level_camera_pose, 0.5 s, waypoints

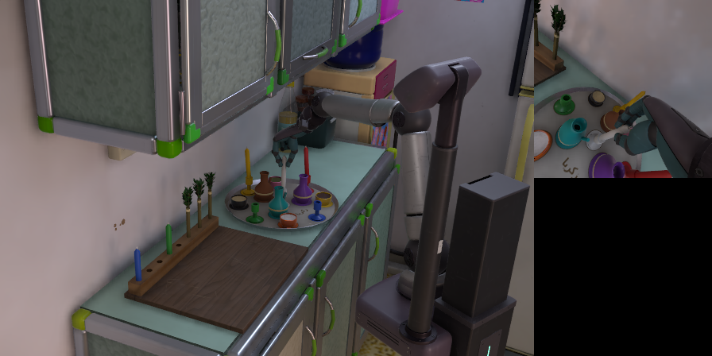R 78 821 1946, 0 100 2, -92 -1 39, 6, tips 15 35 124, 24 56 126, 6 56 125, -10 43 56, -22 41 51. Base. Camera 976, 1 41 91, 100 -3 0
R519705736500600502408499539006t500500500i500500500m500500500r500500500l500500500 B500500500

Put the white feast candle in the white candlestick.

R519706736500600502408499539000t501510497i499495498m500495498l500500501
